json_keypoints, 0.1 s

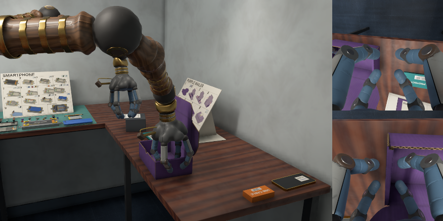R 767 -200 54, 14 -1 -99, 75 65 10, 52, tips 0 -36 178, 40 0 178, 1 36 178, -36 -1 178. L 696 120 177, -1 -25 -97, -66 73 -18, 49, tips 0 35 179, 34 0 179, 0 -34 179, -34 0 179. Base. Camera 259 -1126 538, 44 86 -25, 89 -45 1
{"right": {"points": [750.1, -199.5, 172.6, 739.7, -223.9, 50.1, 794.0, -176.8, 57.4], "thumb": [0.0, -35.8, 178.0], "index": [39.5, 0.4, 178.4], "middle": [0.9, 36.0, 178.3], "ring": [-35.8, -0.7, 178.2]}, "left": {"points": [697.0, 150.2, 293.0, 672.8, 144.8, 170.6, 718.4, 94.5, 183.3], "thumb": [0.0, 34.7, 179.2], "index": [34.1, -0.3, 179.1], "middle": [-0.3, -34.0, 179.2], "ring": [-34.2, -0.1, 178.9]}, "base": [0.0, 0.0, 0.000]}

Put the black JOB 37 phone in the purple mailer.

{"right": {"points": [749.4, -199.9, 212.7, 738.1, -224.7, 90.2, 793.4, -176.8, 97.4], "thumb": [0.0, -36.5, 178.1], "index": [37.5, 0.4, 179.4], "middle": [0.7, 36.6, 178.7], "ring": [-36.4, -0.4, 177.8]}, "left": {"points": [697.0, 149.9, 292.6, 672.8, 144.5, 170.2, 718.4, 94.1, 183.0], "thumb": [0.0, 34.8, 179.2], "index": [34.5, -0.3, 179.3], "middle": [-0.3, -34.4, 179.3], "ring": [-34.6, -0.1, 179.0]}}
